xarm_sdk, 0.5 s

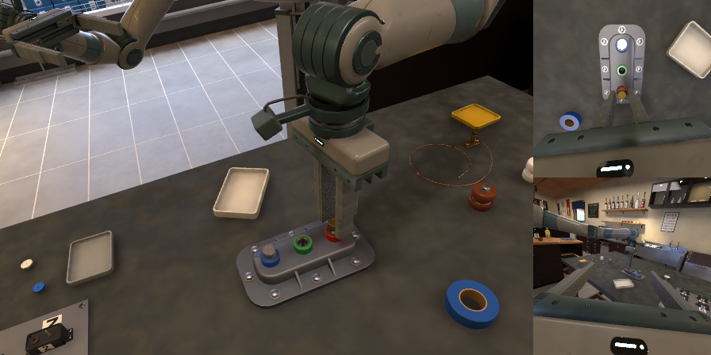R 647 -135 245, 4 100 -7, 100 -4 -3, 128. L 743 387 62, 0 0 -100, -54 -84 0, 29. Camera 1088 509 465, -63 -42 -65, -47 88 -11
right.set_servo_cartesian([647.4, -134.7, 245.4, -158.9, -85.7, 66.5])
right.set_gripper_position(850)
left.set_servo_cartesian([743.3, 387.3, 62.0, 179.9, 0.1, -32.9])
left.set_gripper_position(191)

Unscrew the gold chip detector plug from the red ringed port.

right.set_servo_cartesian([647.4, -135.0, 245.4, -159.5, -85.7, 67.1])
left.set_servo_cartesian([743.9, 387.6, 62.5, 179.9, 0.2, -7.8])
left.set_gripper_position(0)
